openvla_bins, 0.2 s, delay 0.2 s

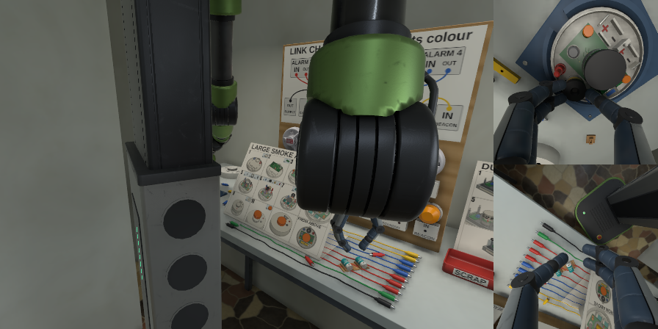R 247 180 618, -4 97 23, -100 -5 4, 21, tips 0 -20 145, 12 18 147, -12 18 146. L -190 83 1266, -2 96 27, -100 -4 4, 27, tips 0 23 145, 12 -22 146, -12 -20 146. Base. Camera 474, 1 -96 -27

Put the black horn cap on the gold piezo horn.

128 128 128 128 128 128 42 128 128 128 128 128 128 128 128 128 128 129 128 128 128 128 24 128 129 129 128 127 129 128 127 129 128 128 128
